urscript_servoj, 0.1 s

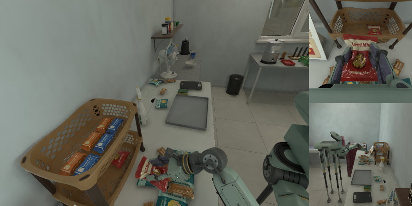R joints -85 90 57 129 108 74 -45, 730 134 1088, 84 0 -55, 0 -100 0, 52. Torso joints 620. Base. Camera 604 429 1627, 26 -79 -56, -96 -26 -7
servoj([-1.4768, 1.5788, 0.9973, 2.2429, 1.8930, 1.2991, -0.7899])
rq_move(144)
set_torso([0.620])
set_base([0.000, 0.000, 0.0000])

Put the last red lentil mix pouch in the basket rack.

servoj([-1.4760, 1.5798, 0.9968, 2.2437, 1.8932, 1.2998, -0.7915])
rq_move(145)
set_base([0.000, 0.000, -0.0001])
